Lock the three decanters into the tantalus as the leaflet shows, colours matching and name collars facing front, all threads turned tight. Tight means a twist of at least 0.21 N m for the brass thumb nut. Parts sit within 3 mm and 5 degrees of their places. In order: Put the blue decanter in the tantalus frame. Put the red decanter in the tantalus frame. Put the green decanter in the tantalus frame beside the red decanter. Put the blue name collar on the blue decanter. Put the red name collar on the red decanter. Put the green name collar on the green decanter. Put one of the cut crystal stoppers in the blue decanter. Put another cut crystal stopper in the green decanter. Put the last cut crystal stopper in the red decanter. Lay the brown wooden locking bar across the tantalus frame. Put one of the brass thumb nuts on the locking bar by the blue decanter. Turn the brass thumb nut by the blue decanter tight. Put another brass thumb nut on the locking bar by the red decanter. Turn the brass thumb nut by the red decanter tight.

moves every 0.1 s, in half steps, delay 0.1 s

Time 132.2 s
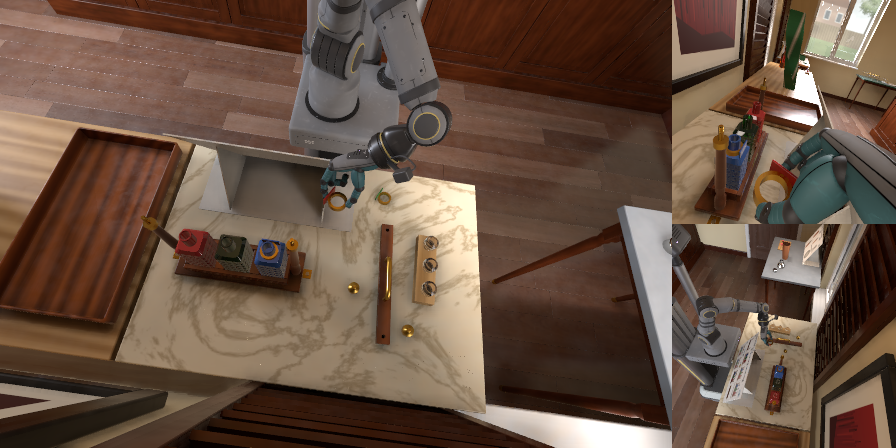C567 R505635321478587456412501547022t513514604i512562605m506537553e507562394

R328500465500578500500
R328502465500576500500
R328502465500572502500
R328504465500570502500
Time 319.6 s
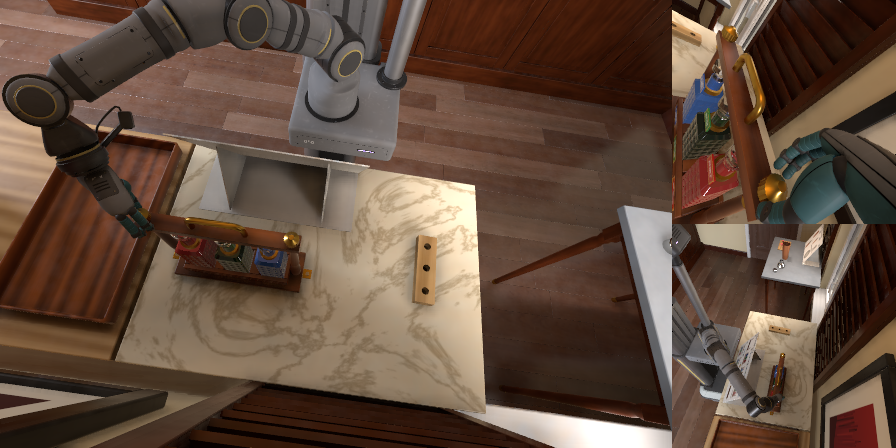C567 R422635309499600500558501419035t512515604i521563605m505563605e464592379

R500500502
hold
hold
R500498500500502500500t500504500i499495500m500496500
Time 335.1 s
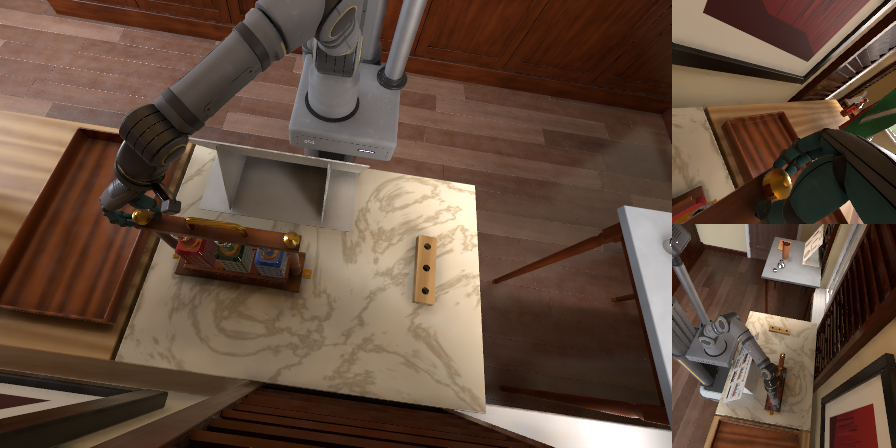C567 R423637309502600501410502457035t513516605i520563606m505564606e498571376

R498494500496358502500
R498490498496358502500
R500490496494356500500m501497499
R500492498494356500500m501497499
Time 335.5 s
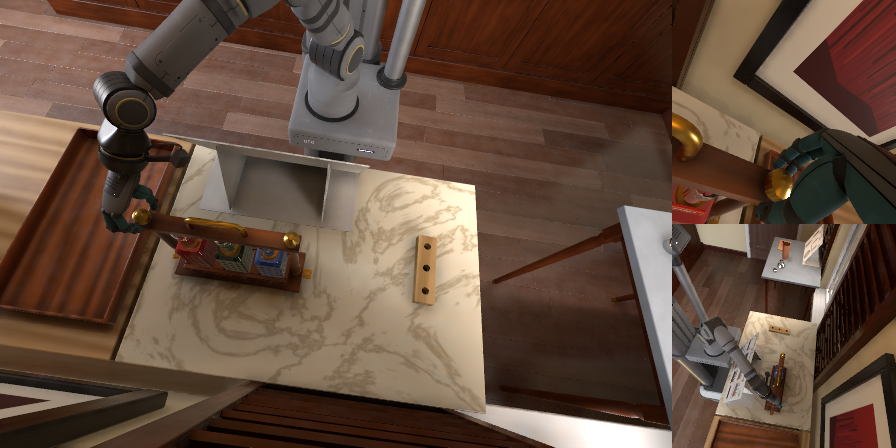C567 R423636309500600503473503404035t512516605i520563606m505564605e484571386

R496494498494358498500
R496496500494372498500
R496498502496394498500
R498500504498430498500
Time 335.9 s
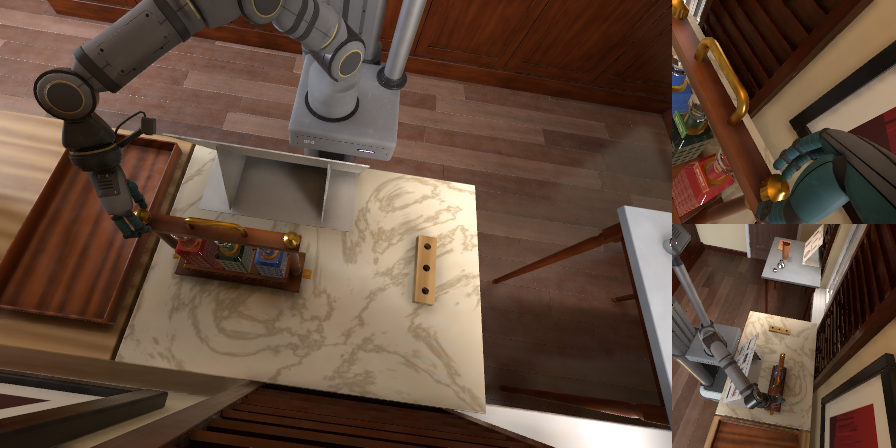C567 R423635309499600500533500406034t512516605i520563606m506563605e470582384

R498502504500462498500
hold
hold
R500500500
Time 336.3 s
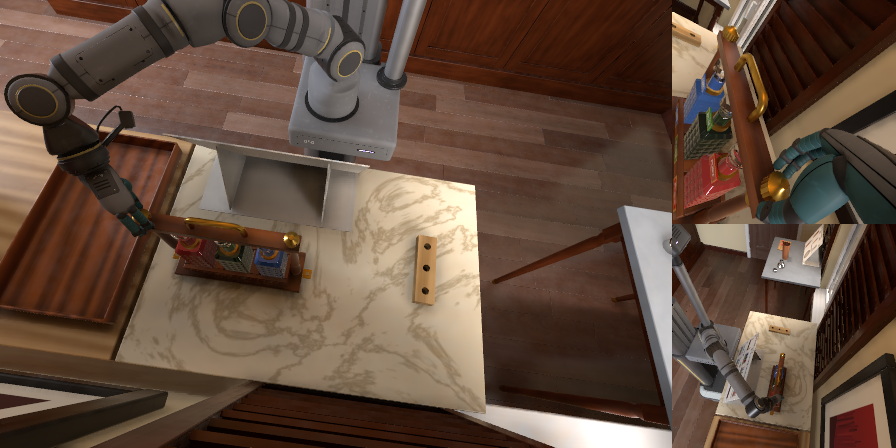C567 R422636309500600500549500413034t512516605i520563606m506563605e466587382

hold
hold
hold
R500500498
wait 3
R500498498500502500500t500503500i500496500m500498501
R500498498500504500500t500505500i500493500m500496501
R500498498500506500500t500505500m500495500
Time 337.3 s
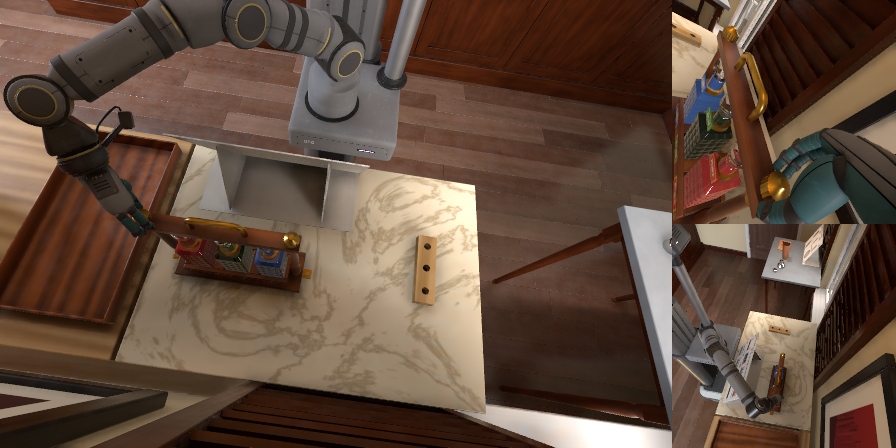C567 R422636309500600500548500412028t513519605i521558606m505560606e466587381

R500500500500506500500t500505500i499493500m500494500
R500500500500506500500t500500499i499493500m500494500
R502500500500506500500t500499500i500495500m500494500
R500500500500508500500t500502499i500497499m500499499
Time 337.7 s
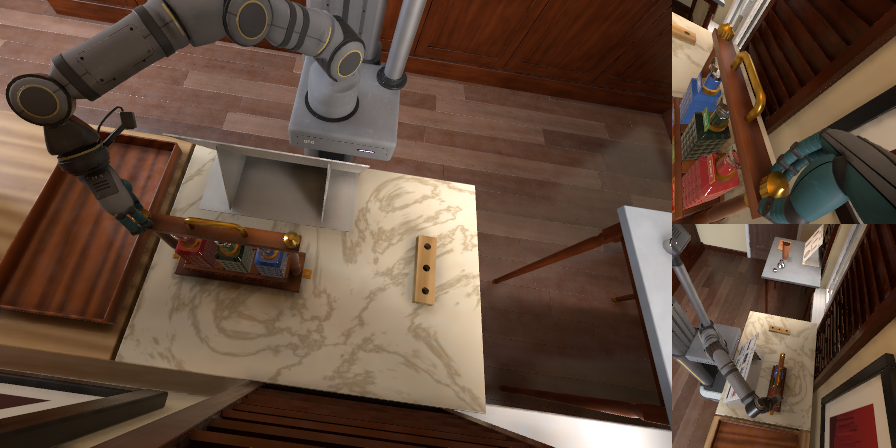C567 R422636309500600500545500411023t512518605i520553606m506554606e466586382

R500500500500512500500t501508499i499496499m500498499
R500500502500530500500t502514497i499494498m500496498
R500498500500554500500t502516496i499492497m500494497
R500498500500588502500i499491497
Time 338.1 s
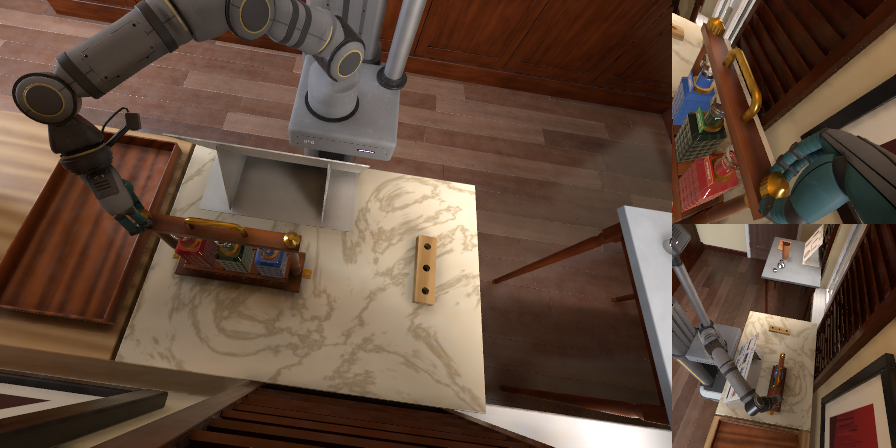C567 R422636309501600500528500404020t512521604i521553606m506554605e469582384

R500498500502614502500i498491497m499493497
R500498500500630502500t502513498i498492498m499495499
R500500502500636500500t503514497
R500500502500638500500t504515496m500494498
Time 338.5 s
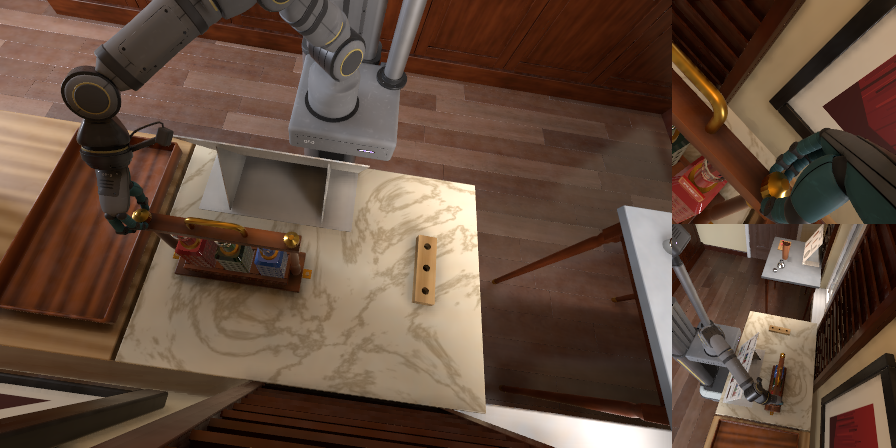C567 R422636309501600501470501405020t511521604i521553606m505555605e482571386

R502500500500640500500t504514496i498491497m500493497
R502500500500640502500i498490497
R502498500500642504500e589530415
R502498500500642506500
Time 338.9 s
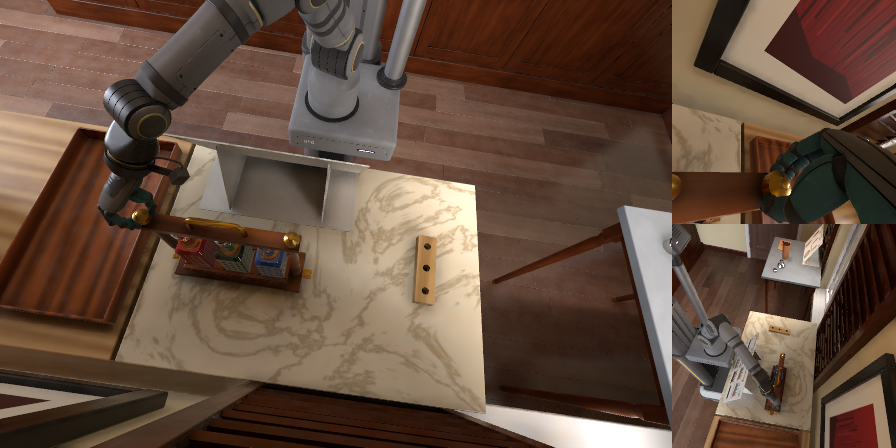C567 R422636309503600500413503450020t512522604i521554606m505555605e496570378

R502496498502642506500
R502496498502642506500
R502496498502640504500
R504498498502626504500
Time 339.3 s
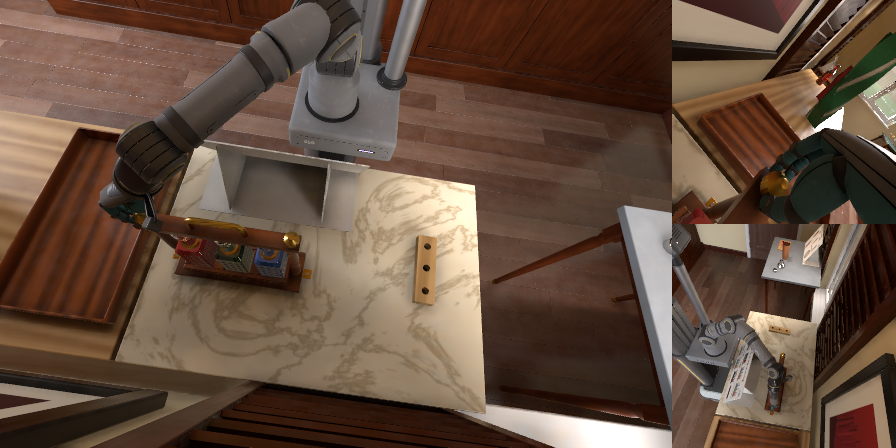C567 R422636309501600499405501532020t512521604i521553606m505555605e501583363

R504498498502604502500
R506500498502568502500
R504500498502538500500
hold
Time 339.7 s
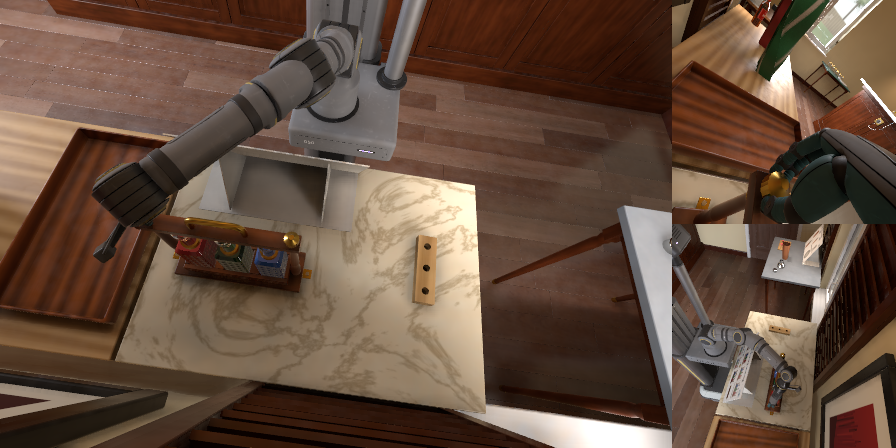C567 R422636309500600499423500564020t512521604i521553606m505555605e492596356

hold
hold
hold
R504498498502496500500t503510498i498492498m500495499
R504498498502490500500t501504499i499497499m500498499
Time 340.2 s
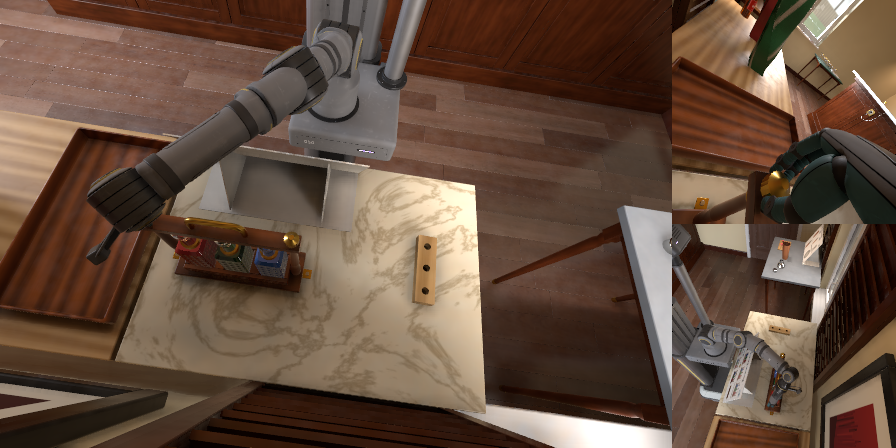C567 R422636309500600500425500566020t512521604i521553606m505555605e491597356

R504498498500470500500t500499500i500501500m500501500
R504498498500446498500t500499500i500501500
R504498498500416498500t500498500i500501500m500502500
R504500500502390500500t500497500i500502500m500502500
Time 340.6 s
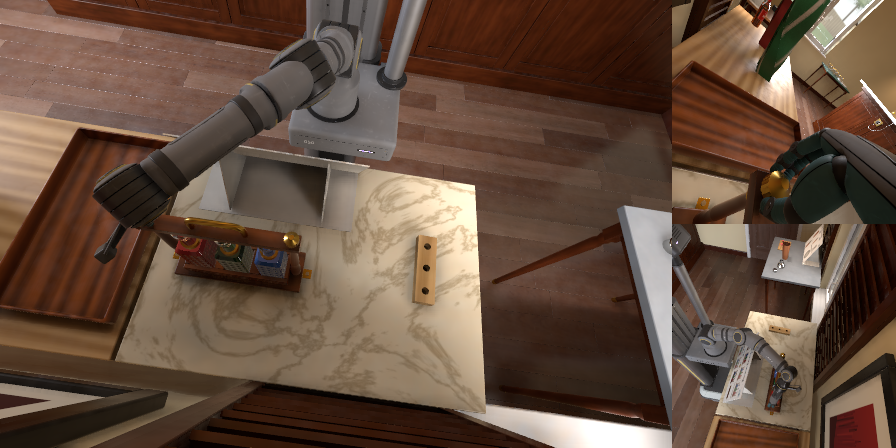C567 R422636309500600499415500553024t512520604i521556606m505557606e498590358

R504502500502374500500t500494500i500506499m500505499
R504502502500366500500t501495500i500509499m500505500
R504502500500362500500t501498500i500506499m500504500
R502500500498362500500
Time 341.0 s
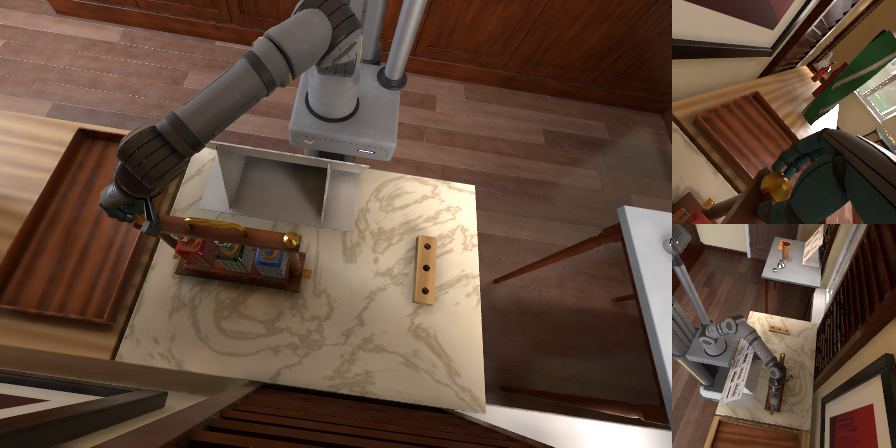C567 R422636309502600500402502481035t512515604i521563605m505562605e501575371

R502498500498362502500
R500494500498364502500i499500500
R500492498496364502500
R500492496496364502500
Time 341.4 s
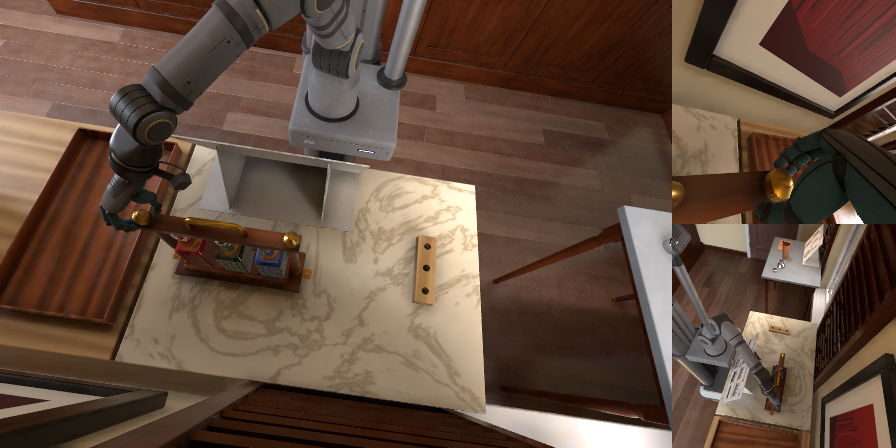C567 R422637309501600502439502421037t512515604i520564605m504566606e490570384

R502494496496362500500m501497499
R498494498496364500500
R496496498496378498500
R496496500496398498500
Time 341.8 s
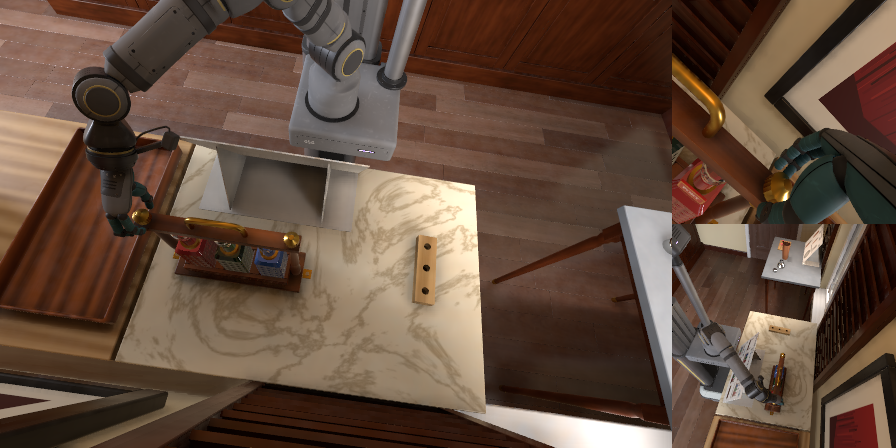C567 R423636309499600501506502400035t512515604i520564605m505563605e476576386

R498498502496432498500
R500500502498464498500
R500500502
hold
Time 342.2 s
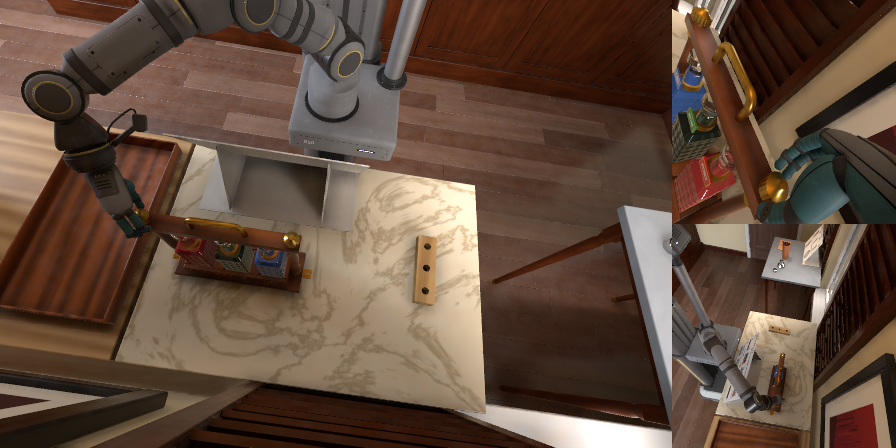C567 R422636309500600500534500406035t512515604i520564605m505563605e469582384

hold
hold
Rt500502500i500498500m500498500
R500500500500504500500t500505500i500495500m500495500
R500500498500506500500
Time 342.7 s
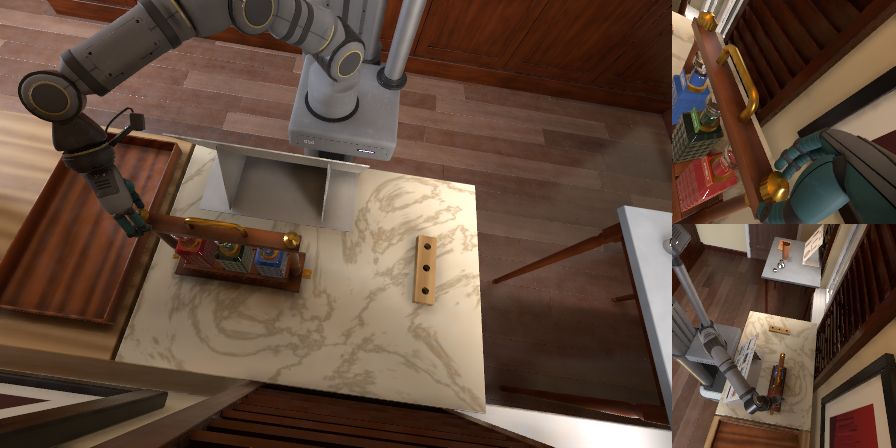C567 R422636309500600500534500406032t512517604i520562605m505561605e469583384

R500500500500506500500t500504500i500495500m500495500
R502500500500506500500t500503500i500495500m500495500
R500500500500506500500t500499500m500495500
R500498498500508500500i500495500m500498500
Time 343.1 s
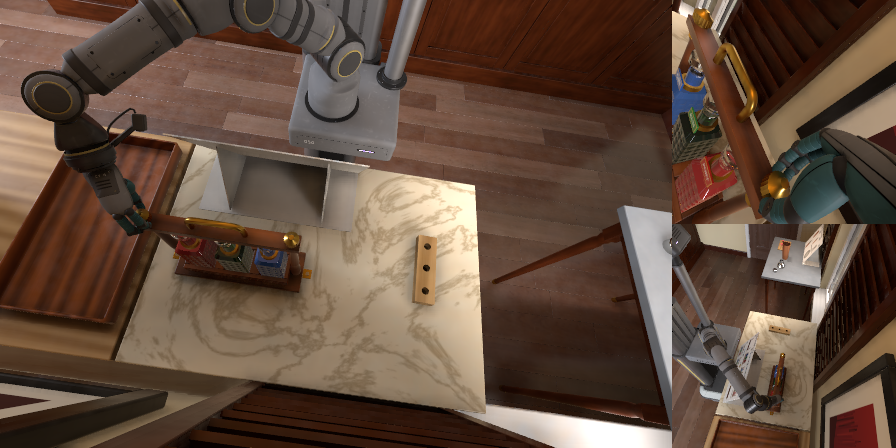C567 R422636309500600500531500405024t512519604i520556605m505556605e470582384

R500500500500510500500t501503500i500499500
R500500500500528500500t501509499i500497499m500497499
R500500500500552500500t501511498i500497498m500496498
R502500500502584500500t501509498i499496499
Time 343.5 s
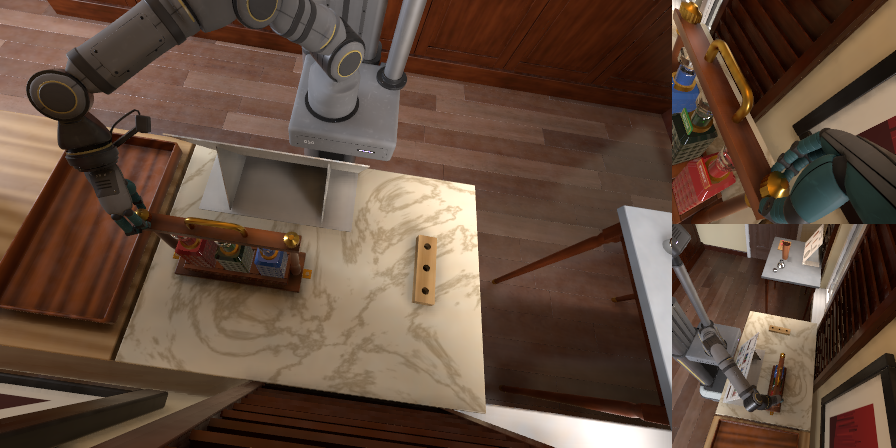C567 R422636309500600500519500402022t512520604i520555605m506555605e472579385

R502500500502608500500t501510498i499495499m500494498
R500498500500624500500i499494499
R500498500500632502500t503512497m499493498
R502500500500634502500t503513497i499493498
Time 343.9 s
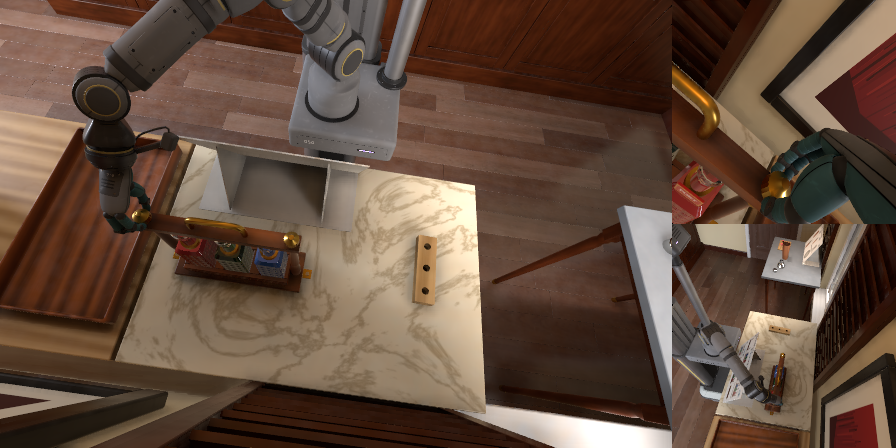C567 R422636309501600501460502409021t511521604i520555605m506555605e485571386

R502500500498634502500m499492497
R502498500498634502500
R500498500498636504500t503512497
R500498500500636504500
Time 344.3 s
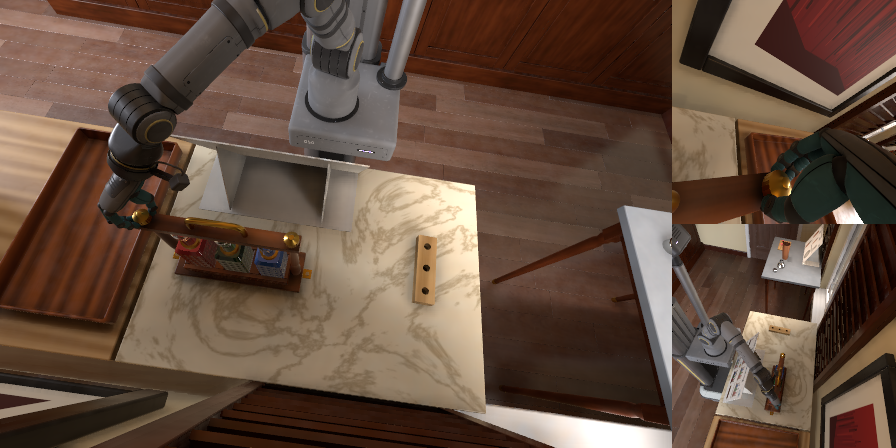C567 R422636309502600500406502466021t512522604i520555605m505555605e497571377

R502496498502636506500
R502496498502636504500
R502498498502634504500
R502498498502620504500
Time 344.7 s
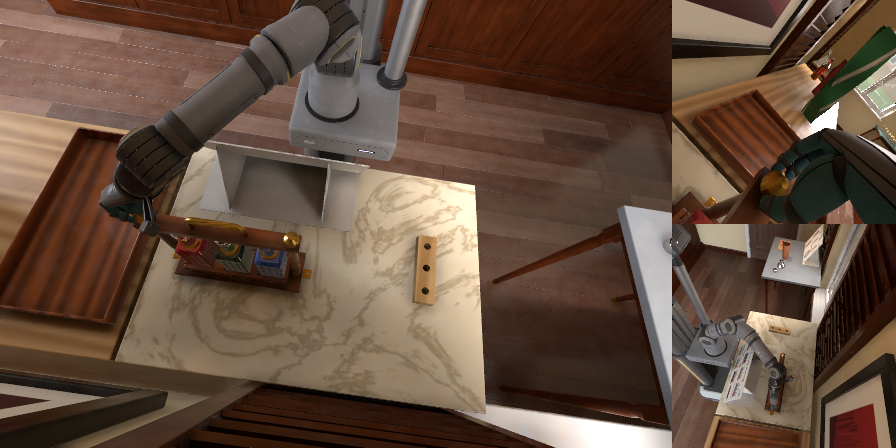C567 R422636309501600499404501528021t513521604i520555605m505555605e500583363

R504498498502600502500
R504500498502566500500
R504500500502536500500
hold
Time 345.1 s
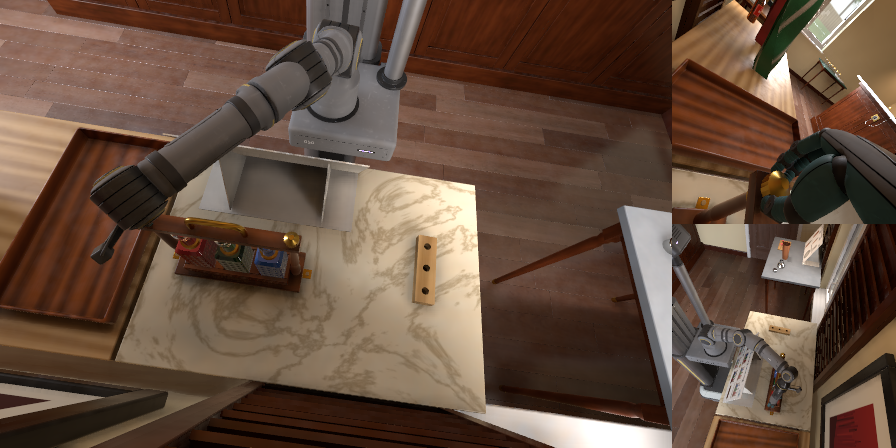C567 R422636309500600500425500566021t512522604i520555605m504555605e491597356

hold
hold
hold
Rt501509498i499494499m500494498
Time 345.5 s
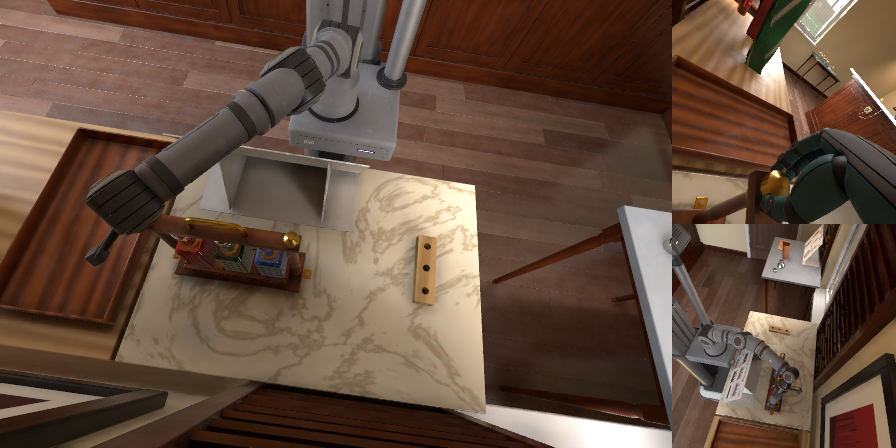C567 R422636309500600500426500568021t513522604i520555605m504555605e490598356

R502498498500492500500t500503499i500498499m500498499
R502498498500470500500t500499500i500501500m500501500
R502498498500442500500t500499500i500501500m500501500
R502498498500408498500t500498500i500502500m500502500
R502500500500380500500t500497500i500502500m500502500
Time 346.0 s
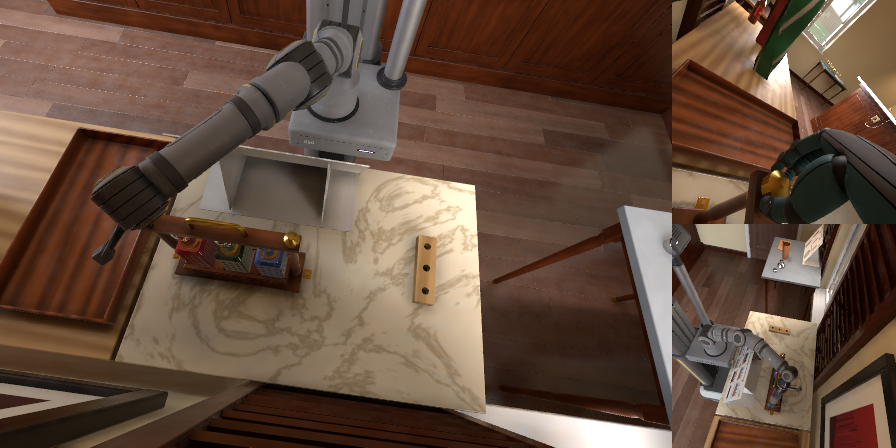C567 R422636309500600500416500554024t513520604i520557605m504557606e497590359

R502502502500362500500t500494500i500506500m500506500
R504502502500354500500
R504502502500350500500t500498500m501504500
R504500500500350500500
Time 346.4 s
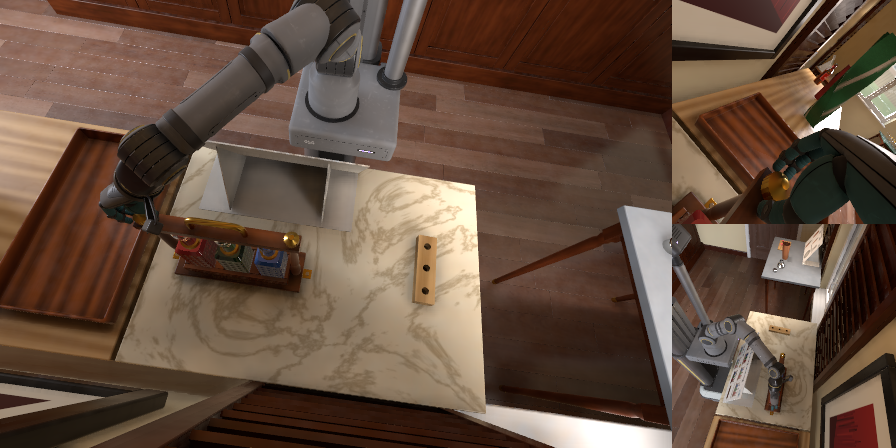C567 R422637309502600500403502476035t512515604i520562605m505563606e500574373

R502498500498350502500
R500494500496354502500
R498492498494368502500m500498499
R500490496494390502500
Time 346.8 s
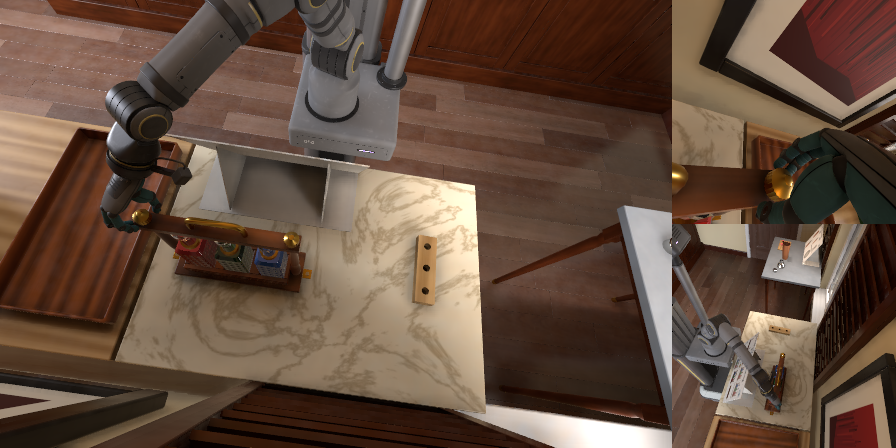C567 R422637309501600502440503420036t512516604i520563605m504566606e488570385

R498492496494426502500m501497499
hold
Rm500500501
R500500500
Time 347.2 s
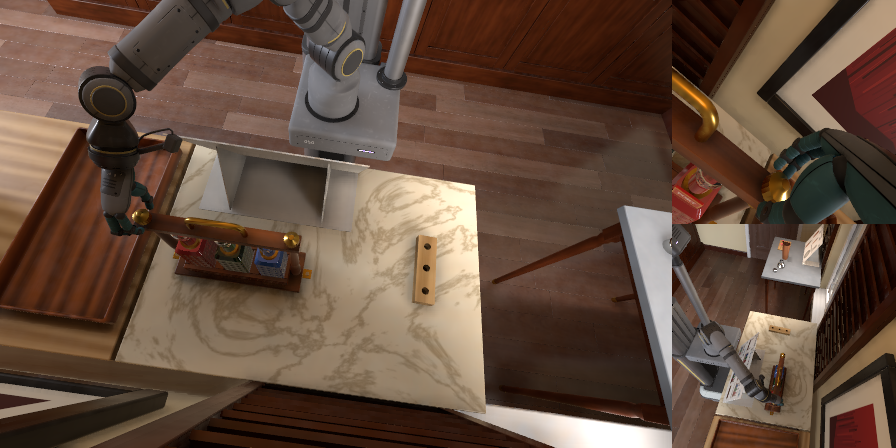C567 R422636309500600500476500403034t512516604i520563605m506563605e481572387

Rm500501500
hold
Rt500502501i499497500m500496500
Rt500504500i499494500m500495500
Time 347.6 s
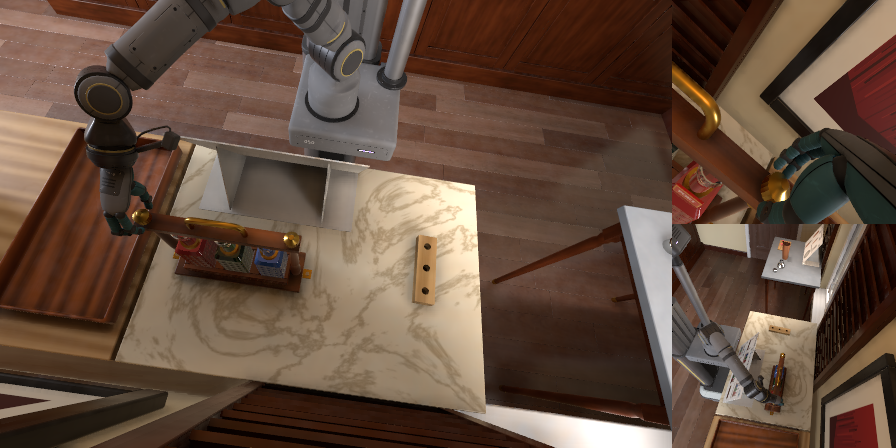C567 R422636309500600500477500403034t512516604i520562605m505563605e481572387

R500500500500504500500t500505500m500495500
Rt500505500i500494500m500495500
R500500500500506500500t500504500i500494500m500495500
R500500498500506500500t500499500i500494500m500495500
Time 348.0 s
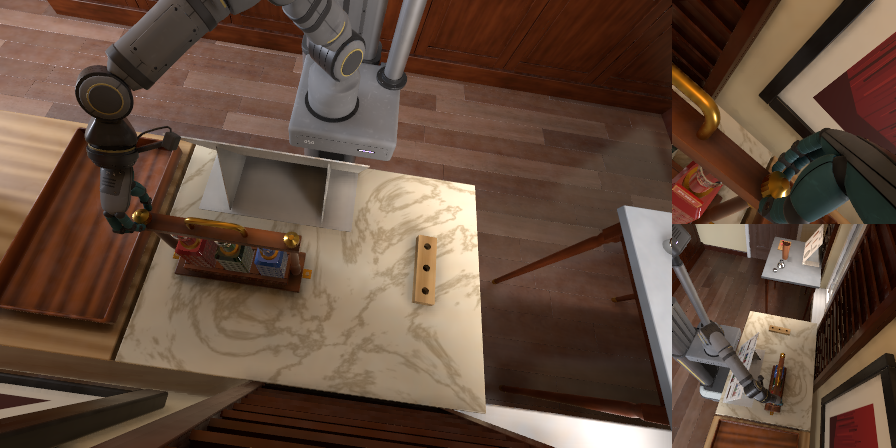C567 R422636309500600500475500403023t512520605i520555606m505556606e481571387

R500500498502508500500t500503499i500498499m500499499
R500500500t501509498i500497498m500497498
R500500500500510500500t502515497i499495498m500495498
R500500500500528500500t502515496m500494498
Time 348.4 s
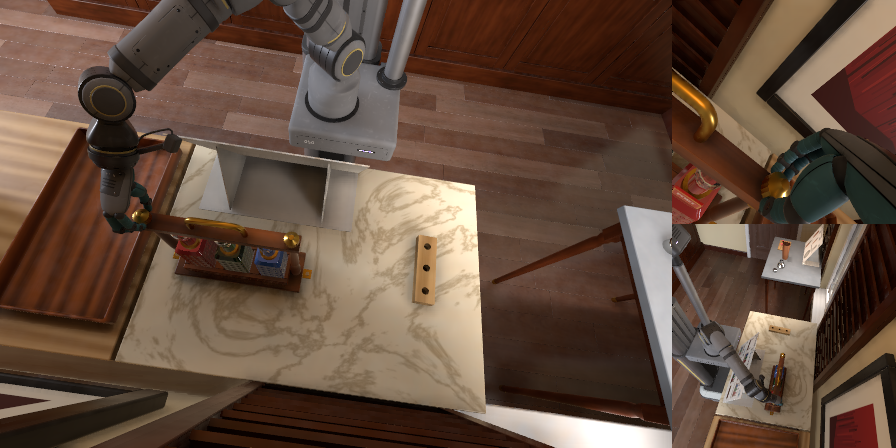C567 R422636309500600500471500404021t512521604i520555605m506556605e482571387

R500498500500552500500i499494498
R500500500500582500500
R500500498500606500500i499493498m499493498
R500500498500622500500
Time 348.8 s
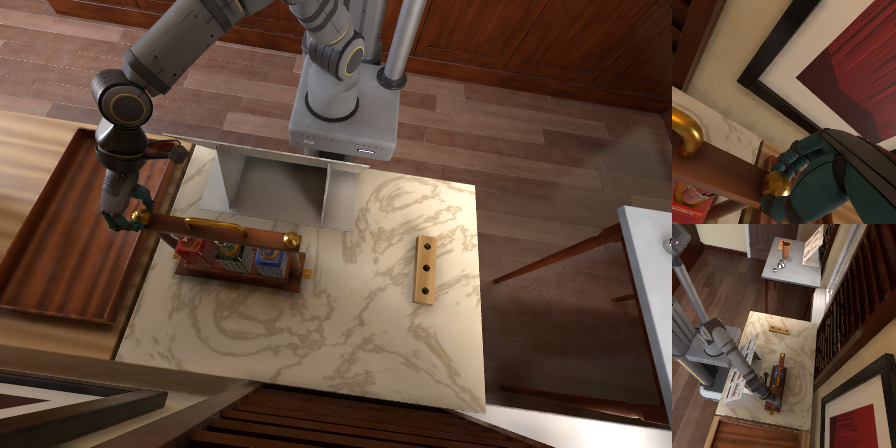C567 R422636309501600501434501425021t512522604i520555605m505556605e489569385

R500498498500630502500e584522423
R500498498500632504500
R500496500500632504500
R500496500502634504500
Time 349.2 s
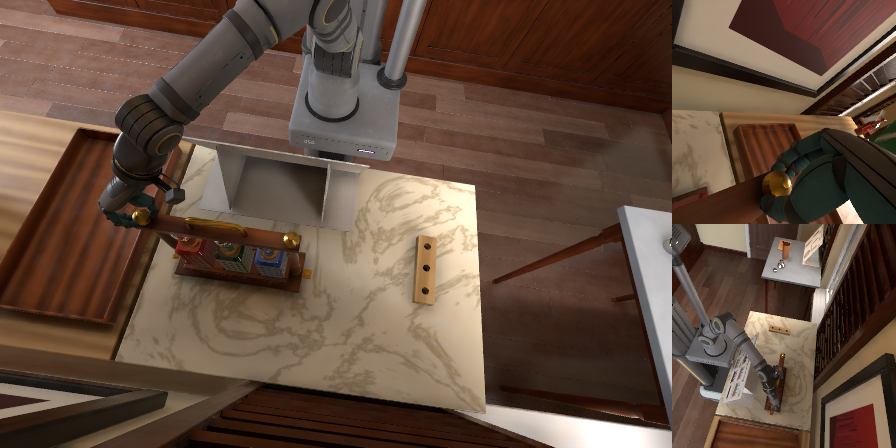C567 R422636309502600500403502476021t513522604i520555605m505556605e500574373

R500496500502632504500
R502498500502618504500
R502498500502598504500
R504500502502564502500t502510498i499494499m500493497
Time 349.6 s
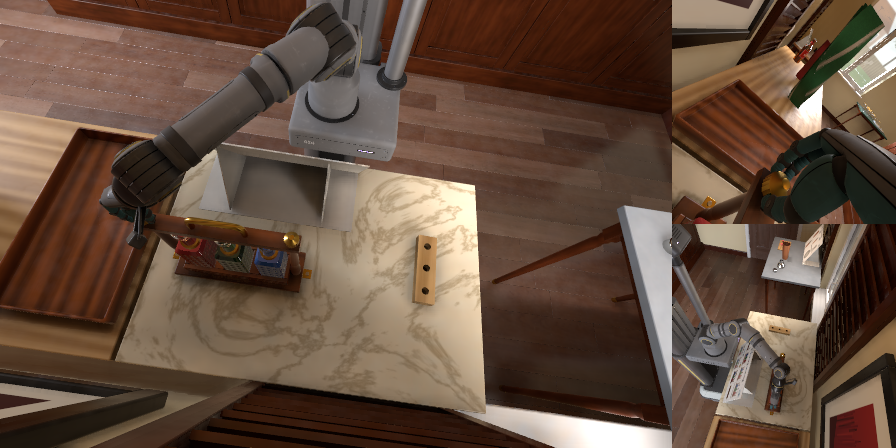C567 R422636308500600500408500540021t511522604i520554605m505557606e499587360

Rt503509498i499495499m500493497
R504500502500514500500t504510498
Rt504512497i498494498m500491497
Ri498493498
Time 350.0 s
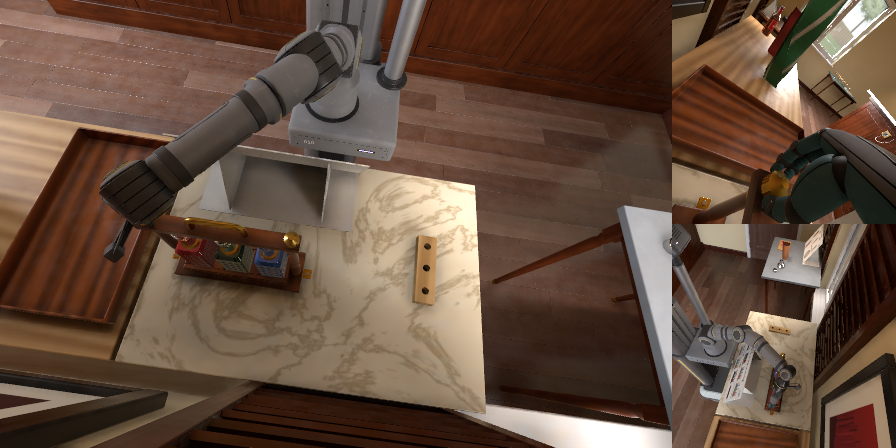C567 R422636309500600500416500554021t511523604i521555605m505557605e496592357

Rt504512497
Rt503509498i499494499m500493498
Rt501503499i500498499m500498499
Rt500499500i500501500m500501500
Rt500499500i500501500
Rt500498500i499502500m500501500
Rt500497500i499502500m500502500
Rt500495500i499506499m500504499
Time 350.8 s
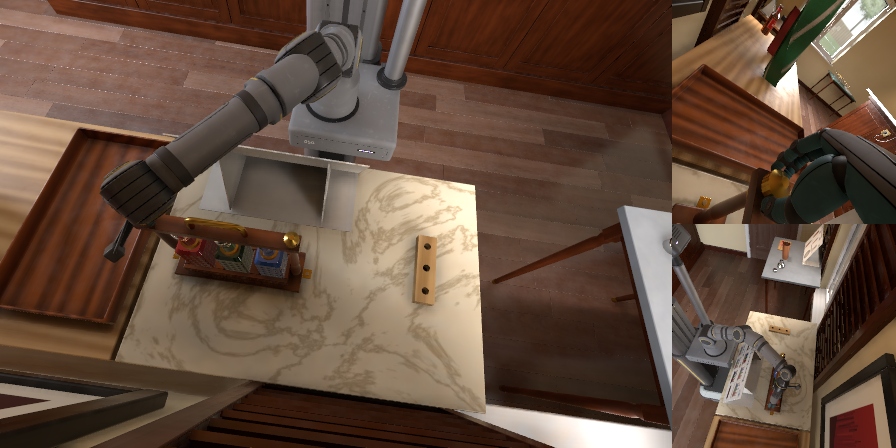C567 R422636309500600500416500554027t511520604i521559606m506560606e496592357

Rt501496500i499506499m499504499
Ri500504500m499502500
hold
hold
Rt501499501i500499500
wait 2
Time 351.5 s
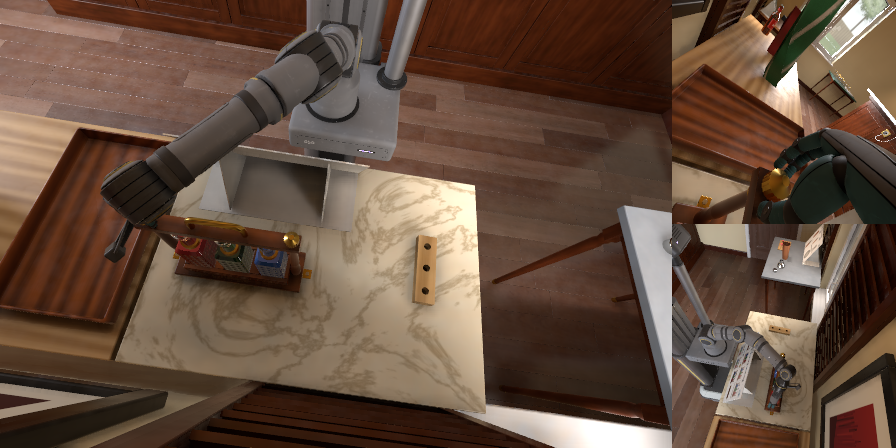C567 R422636309500600500416500554035t513516605i520563605m505563606e496592357

hold
hold
R498498502
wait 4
R498498500500458500500
R498498500500422500500
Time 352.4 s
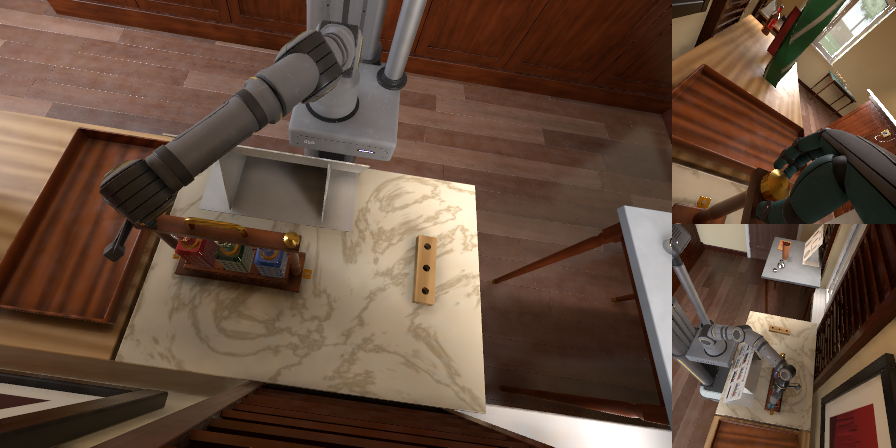C567 R422636309500600500411500546035t513516605i520563605m505563606e497591358

R502500500500420500500
hold
hold
hold
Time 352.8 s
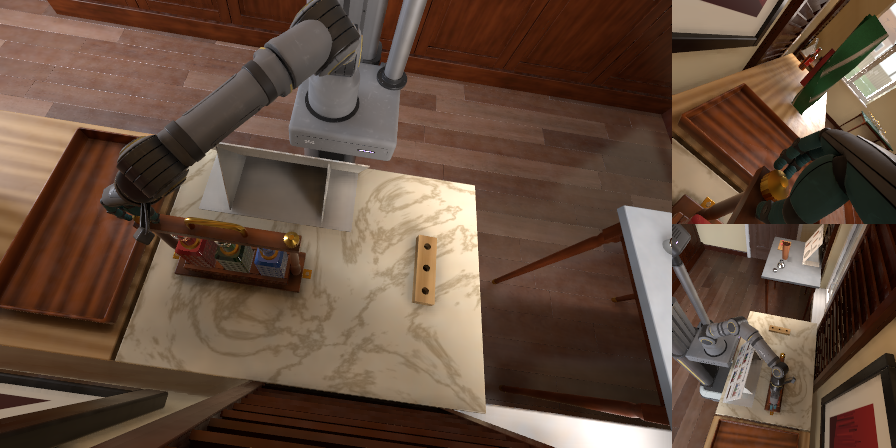C567 R422636309500600500402500519034t513516605i520563605m505563606e502582364

hold
hold
R498498500500458498500
R498498500500422498500
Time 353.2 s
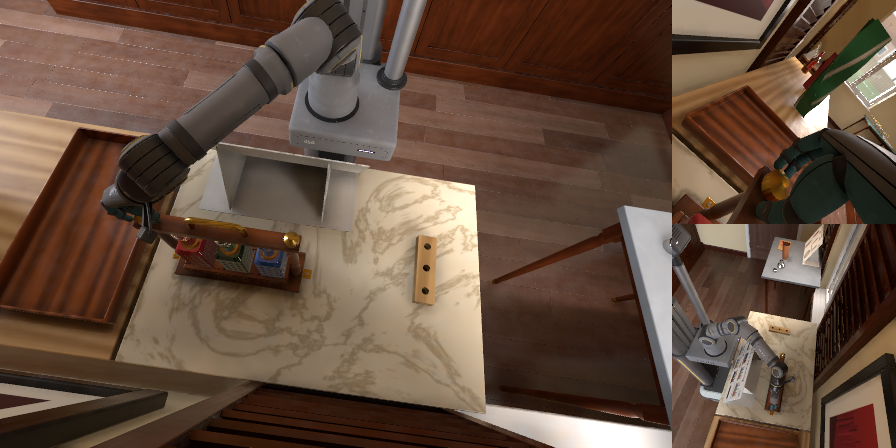C567 R422636309500600500401500515034t513516605i520563605m505563606e502581364

R498498502500420500500
hold
hold
hold
